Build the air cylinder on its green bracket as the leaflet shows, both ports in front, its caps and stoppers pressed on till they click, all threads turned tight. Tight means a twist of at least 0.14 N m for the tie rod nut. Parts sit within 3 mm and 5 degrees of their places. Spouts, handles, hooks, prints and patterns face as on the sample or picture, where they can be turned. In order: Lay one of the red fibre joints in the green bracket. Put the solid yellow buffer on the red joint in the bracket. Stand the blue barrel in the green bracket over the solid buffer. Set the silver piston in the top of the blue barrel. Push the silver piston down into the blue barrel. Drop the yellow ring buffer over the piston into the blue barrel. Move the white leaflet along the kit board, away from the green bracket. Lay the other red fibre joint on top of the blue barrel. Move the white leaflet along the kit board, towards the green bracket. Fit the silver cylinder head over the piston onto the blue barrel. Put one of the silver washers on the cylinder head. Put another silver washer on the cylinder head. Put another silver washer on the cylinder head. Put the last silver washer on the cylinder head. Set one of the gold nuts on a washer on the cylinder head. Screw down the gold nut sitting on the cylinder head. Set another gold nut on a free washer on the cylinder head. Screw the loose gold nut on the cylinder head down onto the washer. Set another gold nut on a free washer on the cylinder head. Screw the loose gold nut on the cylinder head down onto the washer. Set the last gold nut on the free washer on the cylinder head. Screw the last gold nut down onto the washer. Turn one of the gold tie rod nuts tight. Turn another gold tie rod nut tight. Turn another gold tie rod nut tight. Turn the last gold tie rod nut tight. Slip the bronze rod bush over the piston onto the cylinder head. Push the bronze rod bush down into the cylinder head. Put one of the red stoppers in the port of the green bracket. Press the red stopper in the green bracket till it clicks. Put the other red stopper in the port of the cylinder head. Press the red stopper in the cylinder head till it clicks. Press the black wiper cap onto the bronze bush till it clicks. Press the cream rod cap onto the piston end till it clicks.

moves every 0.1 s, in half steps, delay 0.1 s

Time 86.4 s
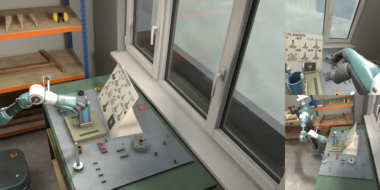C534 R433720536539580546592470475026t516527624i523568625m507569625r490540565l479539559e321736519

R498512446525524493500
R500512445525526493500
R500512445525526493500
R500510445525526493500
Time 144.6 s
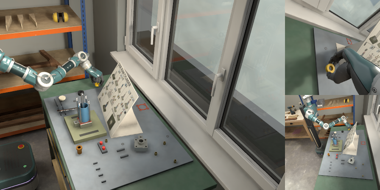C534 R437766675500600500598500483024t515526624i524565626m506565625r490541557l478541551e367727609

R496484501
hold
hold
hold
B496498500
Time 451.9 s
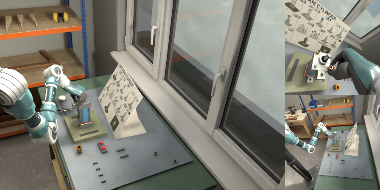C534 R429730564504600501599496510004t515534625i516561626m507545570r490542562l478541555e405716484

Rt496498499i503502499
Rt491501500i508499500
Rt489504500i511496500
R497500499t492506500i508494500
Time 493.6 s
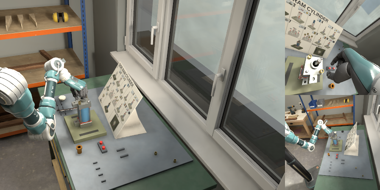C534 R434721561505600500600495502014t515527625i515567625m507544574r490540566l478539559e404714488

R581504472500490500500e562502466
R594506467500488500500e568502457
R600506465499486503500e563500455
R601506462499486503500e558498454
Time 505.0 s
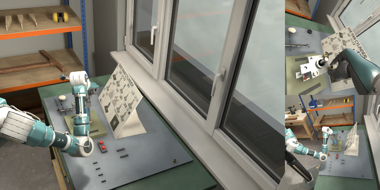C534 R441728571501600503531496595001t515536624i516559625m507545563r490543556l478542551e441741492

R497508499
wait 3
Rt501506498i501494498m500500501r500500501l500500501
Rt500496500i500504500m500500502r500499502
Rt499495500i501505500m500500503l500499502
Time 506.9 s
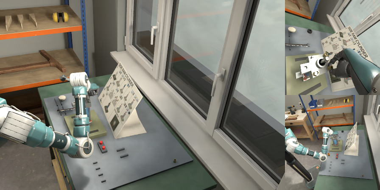C534 R441729571501600504531496595000t509539625i522557626m507545569r490541561l478541556e441741491

hold
Rt509512495i498488495
Rt508513495i499488496
hold
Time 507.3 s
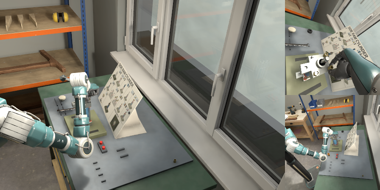C534 R441729571501600503531496595000t513537625i517559625m507545570r490541562l478541556e441741491

Rt502500500i499501500
Rt501496500i499504500
Rt501496500i500504500
Rt497497500i503503500
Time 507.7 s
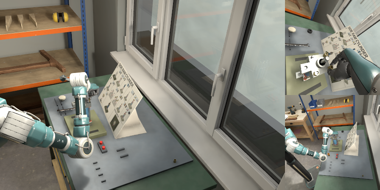C534 R441729571501600503531496595004t516534625i515562626m507545570r490541562l478541556e441741491

Rt492500500i507500500
R497500499t488504500i510497500
Rt490506500i509495500
Rt497507499i504493499
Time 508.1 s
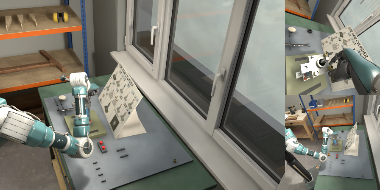C534 R441729571501600503531496595004t506534625i524562626m507545570r490541562l478541556e441741491

Rt505510499i498490498
Rt510512498i495488497
Rt511507499i495492497
hold
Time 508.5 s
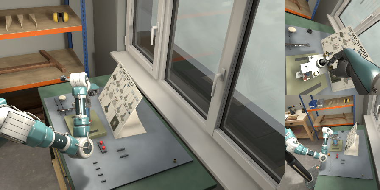C534 R441729571501600503531496595000t507541624i525555626m507545570r490541562l478541556e441741491

Rt510507498
Ri497491496
Rt509510496i496490496
Rt509511496
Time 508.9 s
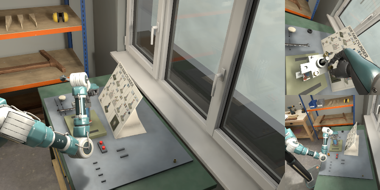C534 R441729571501600503531496595000t509539625i522558626m507545570r490541562l478541556e441741491

Rt509512496i497489496
Rt509513496
Rt508513495
Rt504500500i498500500
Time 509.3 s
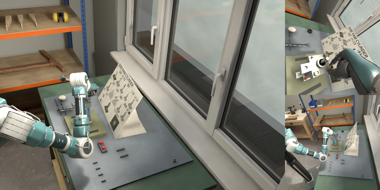C534 R441729571501600503531496595000t513537625i517559626m507545570r490541562l478541556e441741491

Rt503497500i498503500
Rt502496499i499505499
Rt499497499i501503499
Rt494499500i506501500
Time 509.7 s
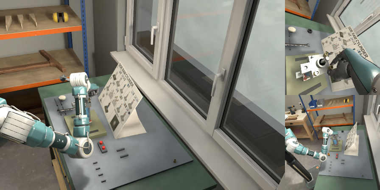C534 R441729571501600503531496595005t516533624i515563625m507545570r490541562l478541556e441741491

Rt489502500i509498500
Rt489505500i510495500
Rt494506500i506494500
Rt501509499i500492499
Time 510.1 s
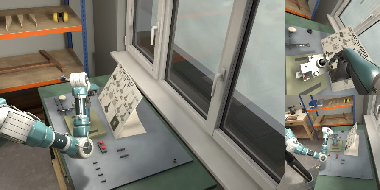C534 R441729571501600503531496595002t505535624i526560625m507545570r490541562l478541556e441741491

Rt508512498i496489497
Rt510512498i495488497
Rt510507499i496492497
Ri496492497
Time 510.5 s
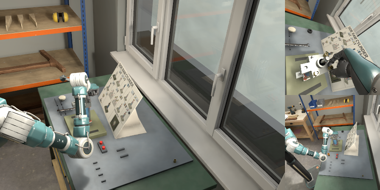C534 R441729571501600504531496595000t507541624i525555626m507545570r490541562l478541556e441741491

Rt510507498i496492496
Rt510509497i496491496
Rt510510496i496490496
hold
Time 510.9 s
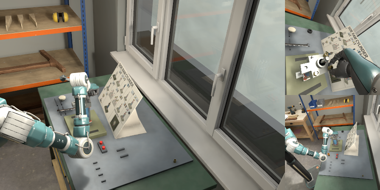C534 R441729571501600503531496595000t510538625i521558626m507545570r490541562l478541556e441741491

Rt509512495i498488495
hold
hold
Rt503499500i498502500
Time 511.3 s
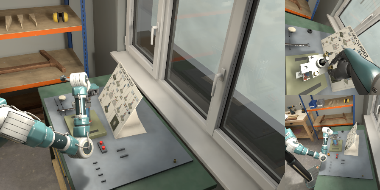C534 R441729571501600503531496595001t514537624i517559625m507545570r490541562l478541556e441742491

Rt502496500i498505500
Rt501496500
Rt496497500i503502500
Rt491501500i508499500
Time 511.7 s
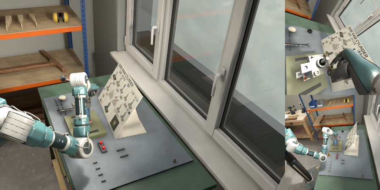C534 R441729571501600503531496595006t516533624i515563625m507545570r490541562l478541556e441741491

Rt489504500i511496500
Rt492506500i509494500
Rt498508499i502493499
Rt506510499i497490498
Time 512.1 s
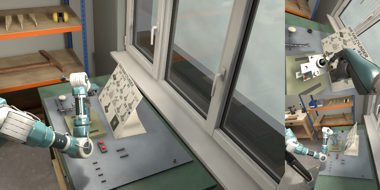C534 R441729571501600503531496595000t504537625i527559626m507545570r490541562l478541556e441741491

Rt509512498i494488497
Rt511507499i496492497
hold
Rt510508498i497492497
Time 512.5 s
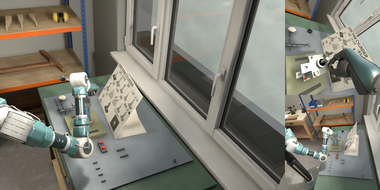C534 R441729571501600504531496595000t508540625i524556626m507545570r490541562l478541556e441741491

Rt509509497i496491496
Rt509510496i496490496
Rt509511496
Rt509512496i497488496
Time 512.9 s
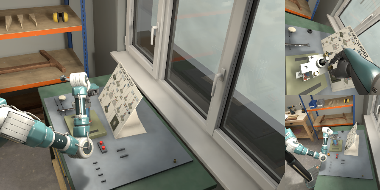C534 R441729571501600503531496595000t511538625i520558626m507545570r490541562l478541556e441741491

Rt509513495
hold
Rt503500499i499500499
Rt502497500i500503500
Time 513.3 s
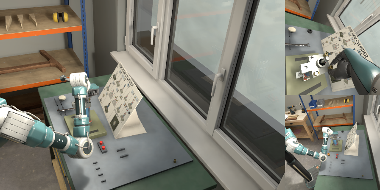C534 R441729571501600503531496595001t516537625i516560626m507545570r490541562l478541556e441741491

Rt501496500i500504500
Rt498497500i502503500
Rt492499500i506501500
Rt489503500i510497500
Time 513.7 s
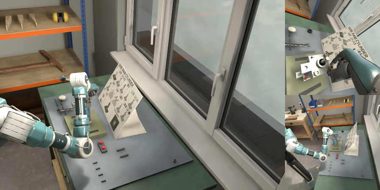C534 R441729571501600503531496595007t515532625i517563626m507545570r490541562l478541556e441741491

Rt489506500i510495500
Rt495507499i505494499
Rt503509499i499491498
Rt509511498i495488497
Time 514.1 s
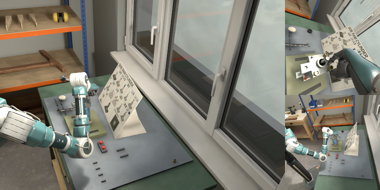C534 R441729571501600503531496595000t504538624i527558625m507545570r490541562l478541556e441741491

Rt510511498i495489496
Rt510507499i496492497
R497500499i496492497
Rt510508498
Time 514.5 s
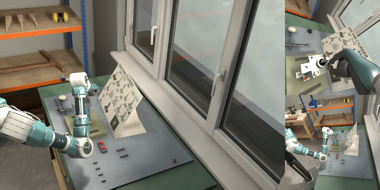C534 R441729571501600504531496595000t507540625i524556625m507545570r490541562l478541556e441741491

Rt510509497i496491496
Rt510510496
Rt510511495i496489495
Rt510512495
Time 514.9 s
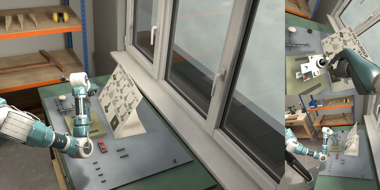C534 R441729571501600503531496595000t510538625i520558626m507545570r490541562l478541556e441742491

hold
hold
Rt503498500i499502500
Rt502496500i499505500
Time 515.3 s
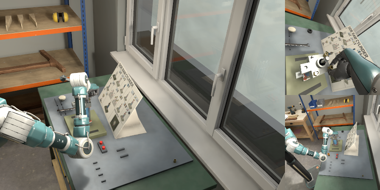C534 R441729571501600503531496595001t515536624i516559626m507545570r490541562l478541556e441742491

Rt500496500
Rt495498500i504502500
Rt490502500i509499500
Rt489505500i511496500
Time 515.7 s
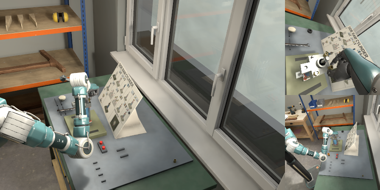C534 R441729571501600503531496595007t513532625i518563626m507545570r490541562l478541556e441742491

Rt492506500i507494500
Rt500508499i501492499
Rt507511498i496489497
Rt510512498i495488496
